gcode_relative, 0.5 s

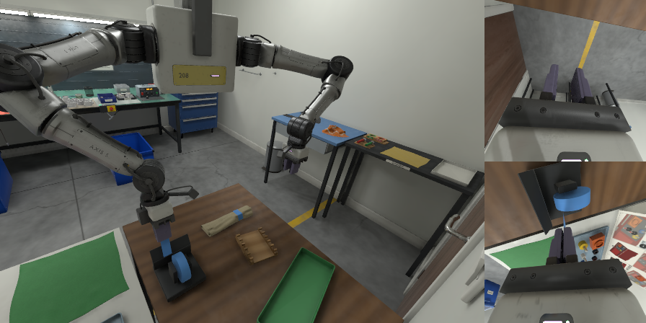R 481 -243 165, 26 5 -96, 95 17 27, 1. L 380 280 209, 0 0 -100, -99 -14 0, 25. Base. Camera 938 -286 644, -75 45 -48, 47 88 8

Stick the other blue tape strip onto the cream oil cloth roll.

T1 G91 G1 X-15.1 Y65.5 Z20.5 A-0.2 B0.2 C0.0 S0.0
